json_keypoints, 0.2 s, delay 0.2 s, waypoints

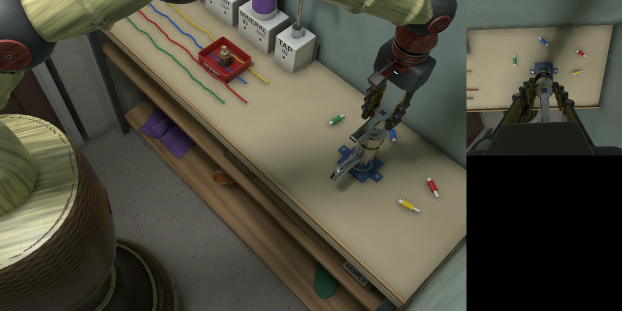R 800 -91 199, 0 0 -100, 38 -92 0, 40. Camera 310 -536 973, 18 50 -85, 94 -35 0
{"arm": {"points": [800.1, -91.3, 318.8, 789.1, -63.7, 198.7, 811.8, -119.0, 198.8]}}

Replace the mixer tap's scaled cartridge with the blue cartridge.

{"arm": {"points": [799.4, -91.2, 308.2, 790.0, -67.9, 188.2, 809.4, -114.6, 188.2]}}
